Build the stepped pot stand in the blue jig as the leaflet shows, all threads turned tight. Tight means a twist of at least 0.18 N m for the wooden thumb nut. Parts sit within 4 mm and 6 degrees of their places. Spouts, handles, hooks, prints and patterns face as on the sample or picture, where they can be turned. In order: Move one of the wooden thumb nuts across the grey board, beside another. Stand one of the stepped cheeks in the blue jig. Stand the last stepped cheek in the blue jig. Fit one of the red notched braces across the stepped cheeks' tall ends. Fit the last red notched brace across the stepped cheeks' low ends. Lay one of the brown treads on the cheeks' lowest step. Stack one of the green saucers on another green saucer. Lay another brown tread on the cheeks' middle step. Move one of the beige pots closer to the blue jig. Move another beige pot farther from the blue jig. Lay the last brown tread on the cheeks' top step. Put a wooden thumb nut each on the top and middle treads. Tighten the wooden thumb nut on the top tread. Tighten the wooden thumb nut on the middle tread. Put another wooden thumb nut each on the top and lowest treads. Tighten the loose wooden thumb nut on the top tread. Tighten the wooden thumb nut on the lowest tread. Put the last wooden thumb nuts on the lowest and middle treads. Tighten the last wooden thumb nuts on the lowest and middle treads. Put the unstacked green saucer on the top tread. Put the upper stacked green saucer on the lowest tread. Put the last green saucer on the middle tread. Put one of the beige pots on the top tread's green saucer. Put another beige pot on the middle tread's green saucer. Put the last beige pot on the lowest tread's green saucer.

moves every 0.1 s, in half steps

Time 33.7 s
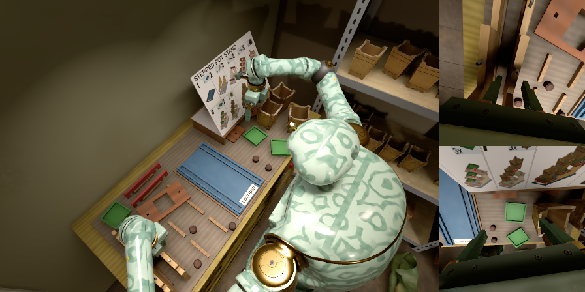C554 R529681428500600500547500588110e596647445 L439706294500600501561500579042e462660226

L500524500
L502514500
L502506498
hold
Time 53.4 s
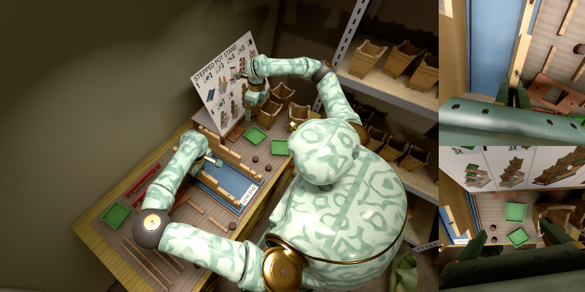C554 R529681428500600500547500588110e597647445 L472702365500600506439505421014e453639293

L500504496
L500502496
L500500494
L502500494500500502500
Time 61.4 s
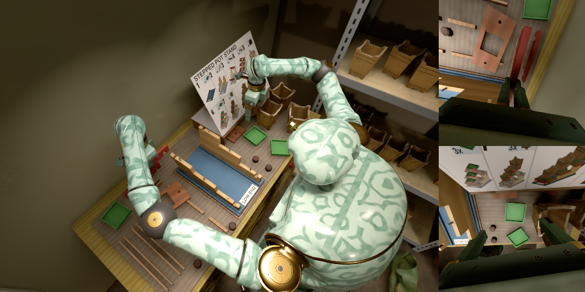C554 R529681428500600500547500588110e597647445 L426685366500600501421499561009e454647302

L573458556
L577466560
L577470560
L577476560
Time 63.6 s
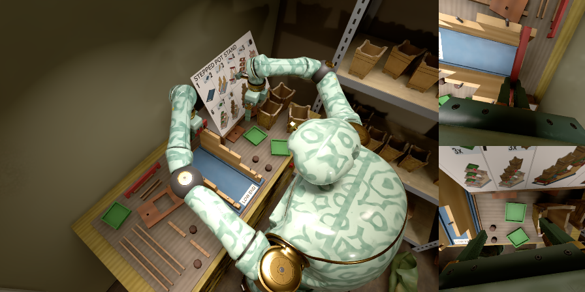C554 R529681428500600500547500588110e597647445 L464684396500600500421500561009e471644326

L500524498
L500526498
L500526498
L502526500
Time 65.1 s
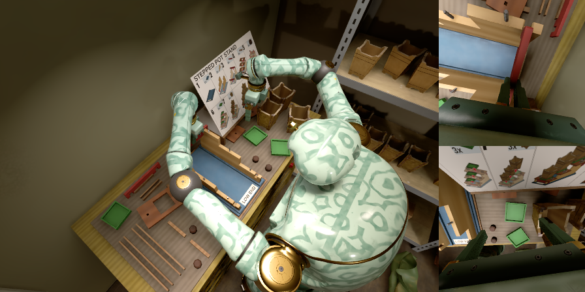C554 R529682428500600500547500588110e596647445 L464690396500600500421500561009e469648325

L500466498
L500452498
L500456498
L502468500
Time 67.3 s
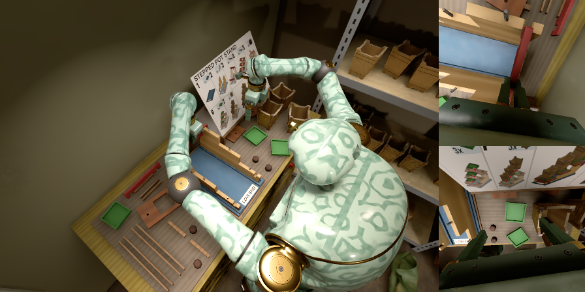C554 R529681428500600500547500588110e597647445 L464690396501600503420499560009e468649324

L500528498
L500530498
L500532498
hold
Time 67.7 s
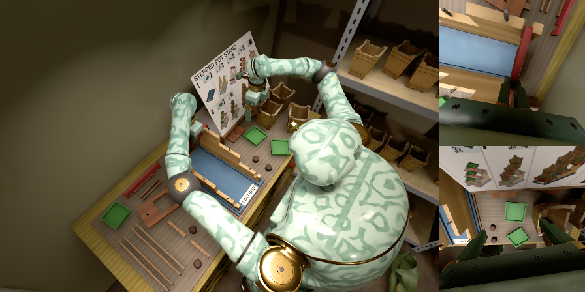C554 R529681428500600500547500588110e597647445 L464690396501600504420498560009e468649324

hold
L500530498
L500524498
L500510498
L500494498
L500474498
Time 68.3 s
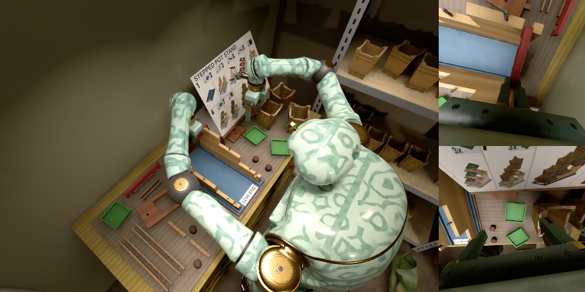C554 R529682428500600500547500588110e596647445 L464690396502600503420500560009e468649324

L502458498
L502456498
L502468500
L500480500
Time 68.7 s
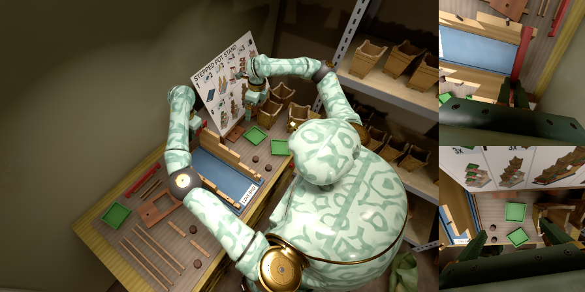C554 R529681428500600500547500588110e597647445 L464682396502600503420500560009e470644324

hold
L502496498
hold
hold
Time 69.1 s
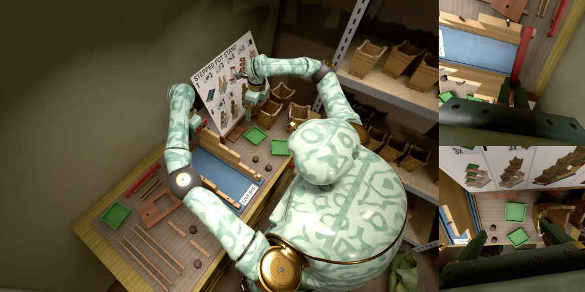C554 R529681428500600500547500588110e597647445 L464681396502600503420500560009e470643325

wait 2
L500502500502500498500
L498504500504500496500
L498508498506500494500
L500512498506500494500
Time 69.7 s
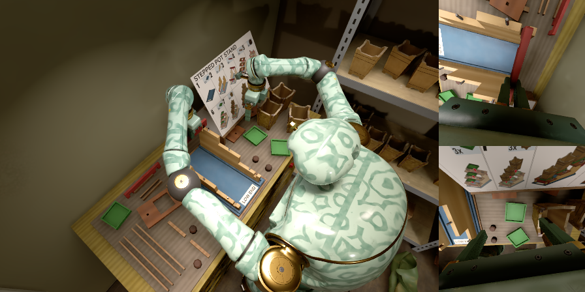C554 R529681428500600500547500588110e597647445 L463682396504600505420500560009e468644323

L500518498504500496500
L500522498
L500524498
L500524498
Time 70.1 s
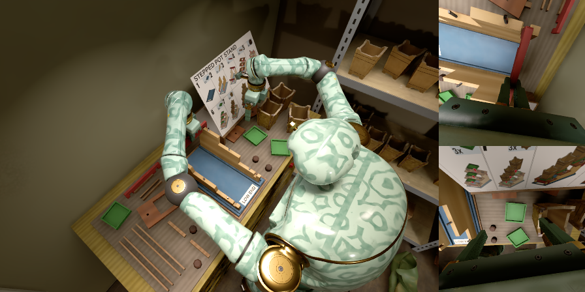C554 R529681428500600500547500588110e597647445 L463686396506600507420500560009e467648322

L502526500
L502526500
L502526500
L500526498
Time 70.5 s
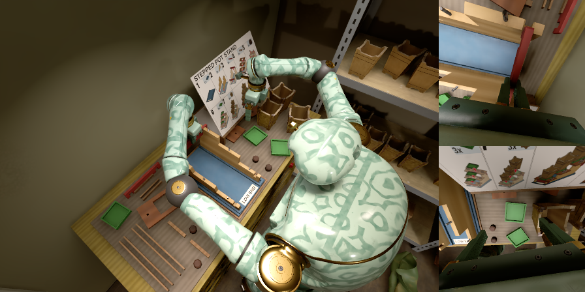C554 R529681428500600500547500588110e597647445 L463690396505600507420500560009e466650322

L500528498
L500530498
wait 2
L500526498
L498522498
L498508498
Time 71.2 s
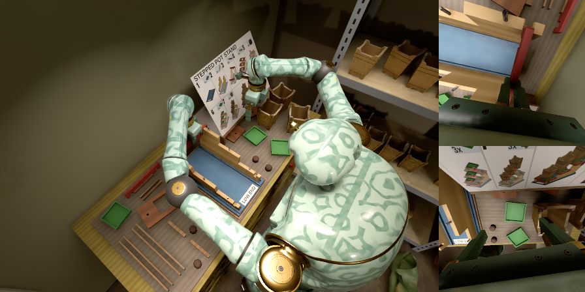C554 R529681428500600500547500588110e596647445 L464690396505600508420499560009e466650322

L498490498
L500472498
L500456498
L502458498
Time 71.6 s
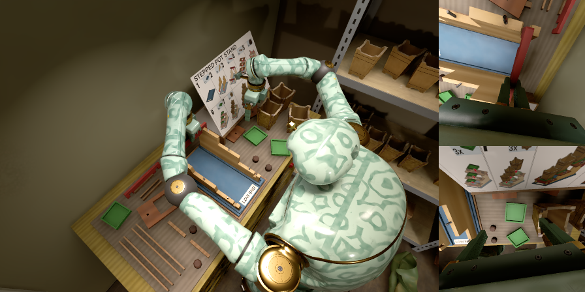C554 R529681428500600500547500588110e596647445 L463687396506600507420501560009e467647322

L502468500
L500480500
L500490500
hold
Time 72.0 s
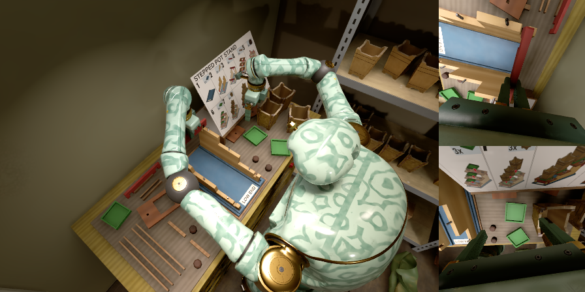C554 R529681428500600500547500588110e597647445 L463681396506600507420501560009e468644322

hold
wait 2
L502498498
hold
hold
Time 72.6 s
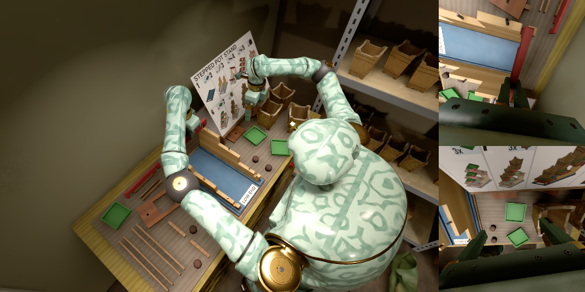C554 R529681428500600500547500588110e597647445 L463681396506600507420500560009e468644323

hold
L500502498
L498508498502500498500
L498512498
L498516498502500498500
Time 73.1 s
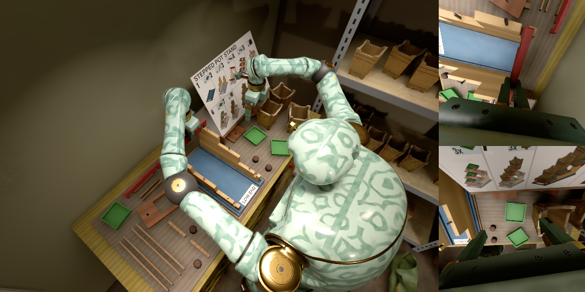C554 R529681428500600500547500588110e597647445 L463682396507599508420501560009e467645322

L500520498
L500522498
L500524498
L502526500
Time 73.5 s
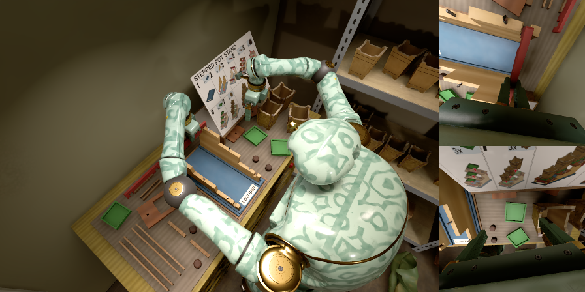C554 R529681428500600500547500588110e597647445 L463687396508599510420500560009e466648321

L500532498
L500532498
L500540498
L500546498
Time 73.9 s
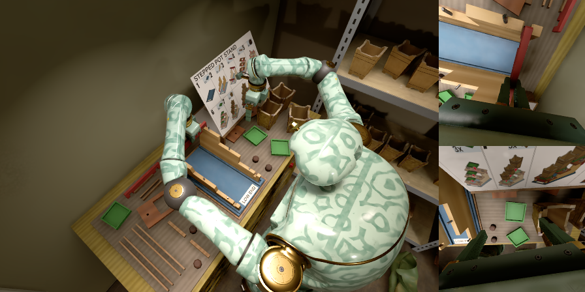C554 R529681427500600500547500588110e597647445 L463688396506599511420499560009e465650320

L500548500
L496502502500500500500
R496502504
hold
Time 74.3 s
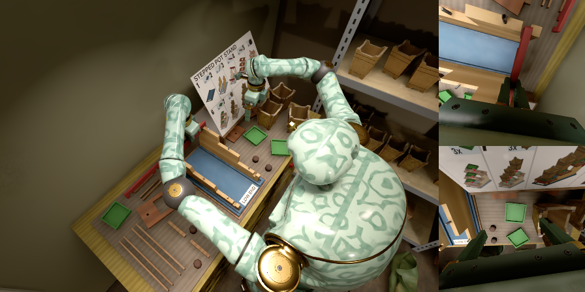C554 R529682428500600500547500588110e596647445 L462688396507599511420499560009e465650320

hold
hold
L500500500
L500494500
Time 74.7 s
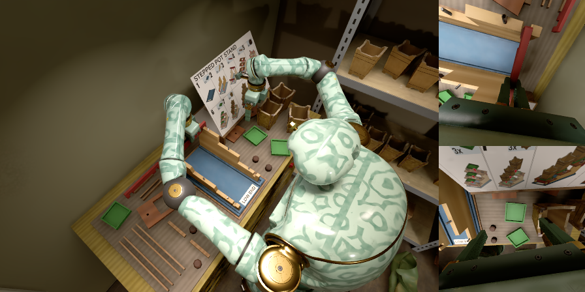C554 R529681428500600500547500588110e597647445 L463688396507599511420499560009e465650320

L500480500
L500464500
L502456500
L500456500
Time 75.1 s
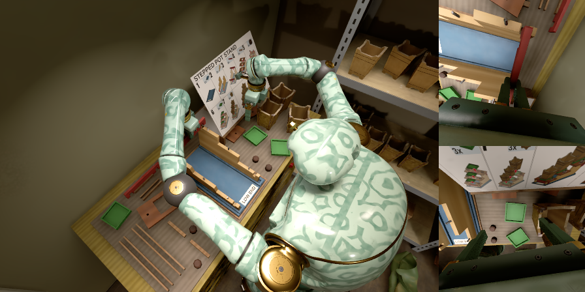C554 R529681428500600500547500588110e597647445 L463680396506599511420499560009e466646321

L502462500
L502470498
L500480498
L500490500
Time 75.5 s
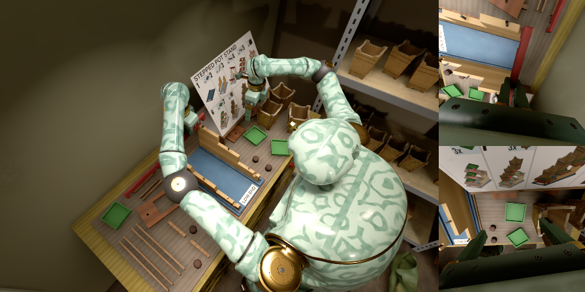C554 R529681428500600500547500588110e597647445 L463675396506599511420498560009e467642321

L500496500
hold
hold
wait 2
L502502498
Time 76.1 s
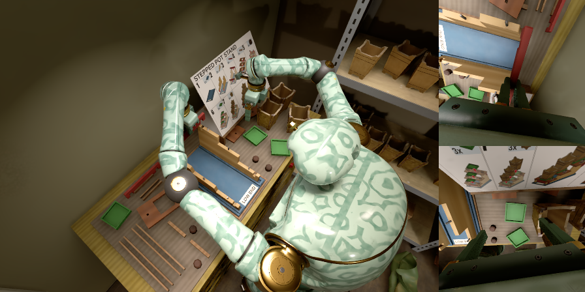C554 R529682428500600500547500588110e597647445 L463675396506599511420498560009e468642322

L502508498
L502514500498500500500
L502516500496502500500
L502518500496502500500
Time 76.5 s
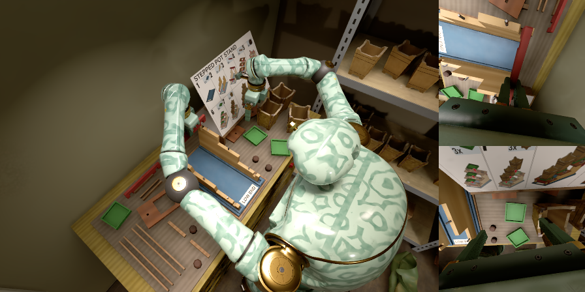C554 R529682428500600500547500588110e597647445 L463678396507599509420500561009e468643322

L504518500496502502500
L504518502496502502500
L504518502496502502500
L502518500
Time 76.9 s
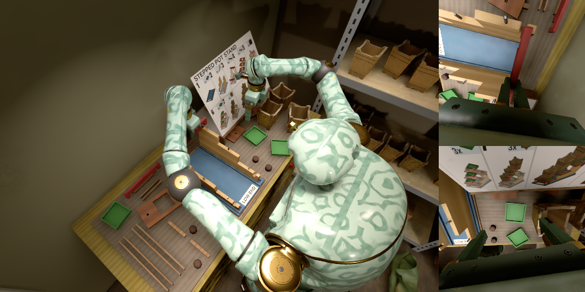C554 R529682428500600500547500588110e597647445 L463682397506600506421501562009e469645324

L500518498
L500520498
L500520500
L500526502
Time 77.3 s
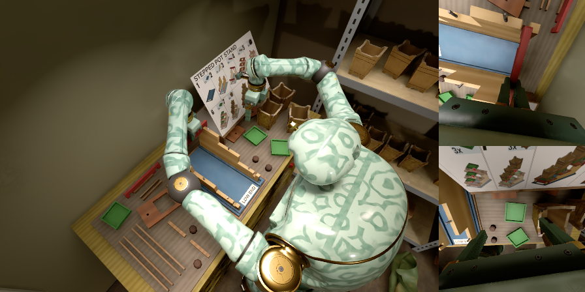C554 R529681428500600500547500588110e597647445 L463686397505600506421501561009e468647324

L498526500
L500528498
L500526498500502500500
L500530500
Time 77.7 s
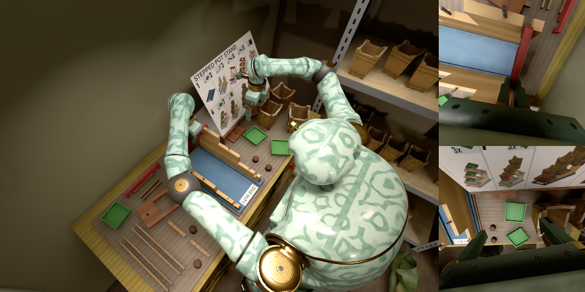C554 R529681428500600500547500588110e597647445 L463690397504600505421500561009e468650324

L498528500
L498532500
L498534500
hold
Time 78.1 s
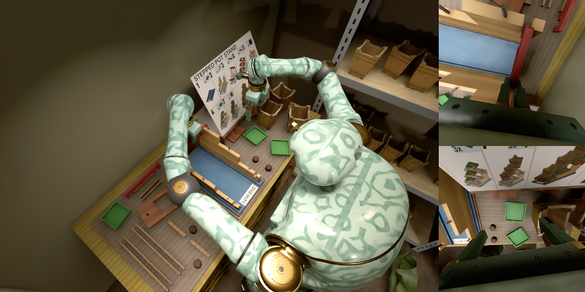C554 R529681428500600500547500588110e597647445 L463690397505600507421500561009e467651323

hold
L498530500
L498524500
L498510500
L498492500
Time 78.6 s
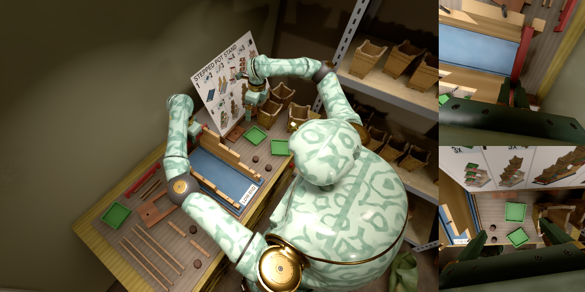C554 R529682428500600500547500588110e596647445 L463690397506600506421501561009e467651323

L498474500
L500458500
L500456498
L500466500
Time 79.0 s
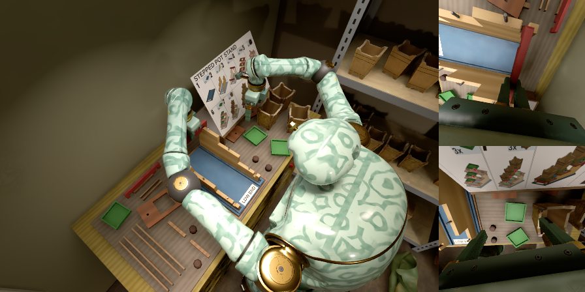C554 R529681428500600500547500588110e597647445 L463683397506600506421501562009e468646324

L500480500
L502490500
L502496498
hold
hold
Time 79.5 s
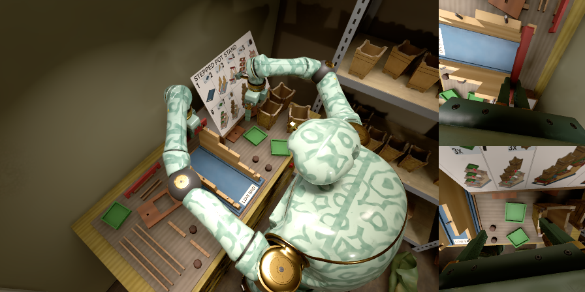C554 R529681428500600500547500588110e597647445 L463681397506600506421501562009e469645324

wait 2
L498498498502500498500
L496498494504500496500
L495498488508500492500
L491496484513500489500
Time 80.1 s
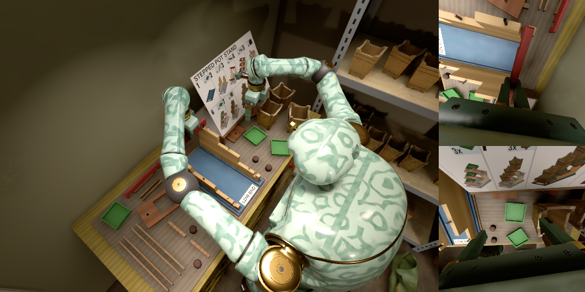C554 R529682428500600500547500588110e597647445 L463681396508599508421501562009e467646321

L487492479517500487500
L485492479519498487500
L489494479517498487500
L491494484512500491500
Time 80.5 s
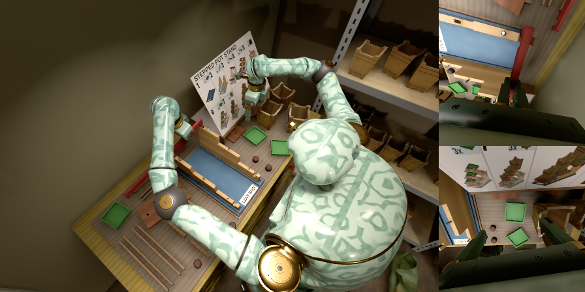C554 R529682428500600500547500588110e597647445 L460680392517596521421501561009e459650312

L495498490506500494500
L498498496502500496500
hold
hold
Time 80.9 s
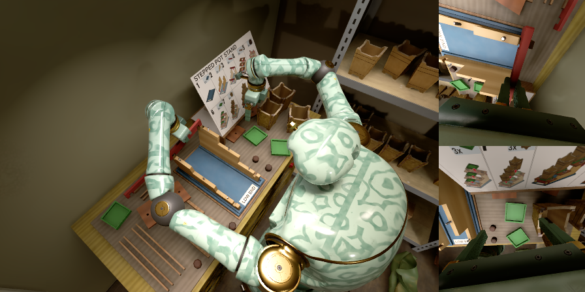C554 R529682428500600500547500588110e597647445 L459680391520595524421501561009e458651309

hold
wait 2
R496500492500504500500
R489502485500512500500
R481504479502534502500
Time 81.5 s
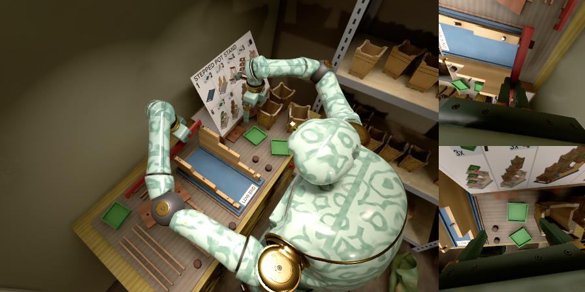C554 R528682427500600500550500586110e595647445 L459680391520595524421501561009e458651310

R475506475502558502460
R474506469502574504460
R474506469504584506460
R473506471502586506472
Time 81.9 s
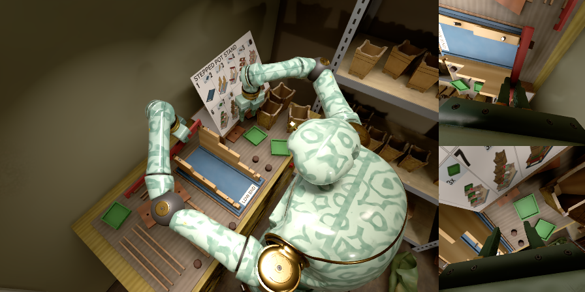C554 R522684420497600503590501544042e591643444 L459680391520595524421501561009e458651310

R473506471500586506500
R473506471500586508500
R474504469500586508500
R473504471500586508500
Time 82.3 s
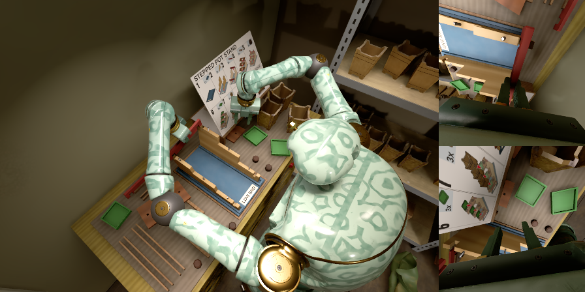C554 R516685415494600505599506491042e585637442 L459680391520595524421501561009e458651310

R474506469498588508500
R474506469497586510500
R473504471497584510500
R473504471495586512500
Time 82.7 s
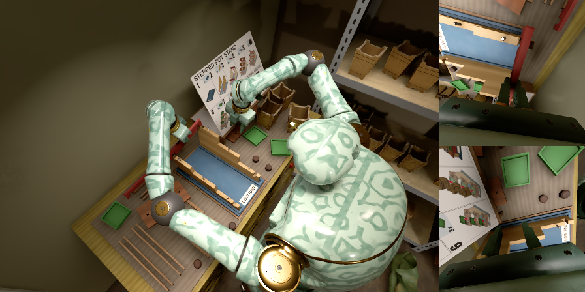C554 R511686408492599508574512434042e579631438 L459680391520595524421501561009e458651310

R473506471495586512500
R473506471495586512500
R474506469493584512500
R474506469493586514500
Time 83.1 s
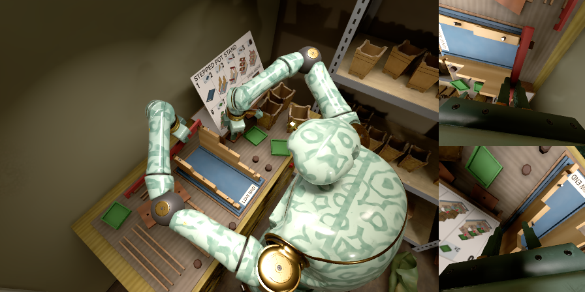C554 R504688401488599511512512401042e573624433 L459680391520595524421501561009e458651310

R473508471493586514500
R473510473491584516500
R475514475491580516500
R481520477493566512500
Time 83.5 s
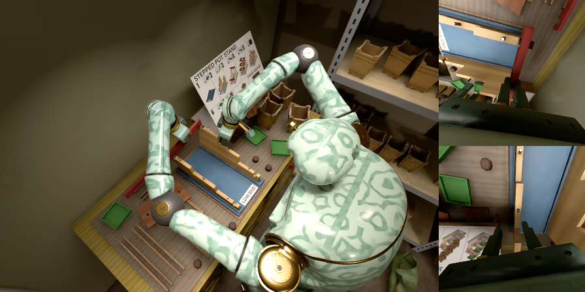C554 R498691396485598513453505412042e567619427 L459680391520595524421501561009e458651310

R485522481494550510500
R491518488496530506500
R496510494
R500504498
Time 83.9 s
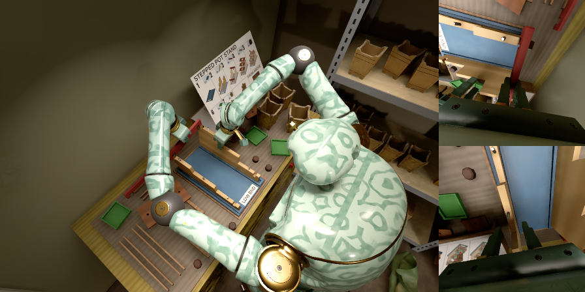C554 R496694394484598514438501422042e563618424 L459680391520595524421501561009e458651310

hold
R502500500
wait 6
R502498498
hold
hold
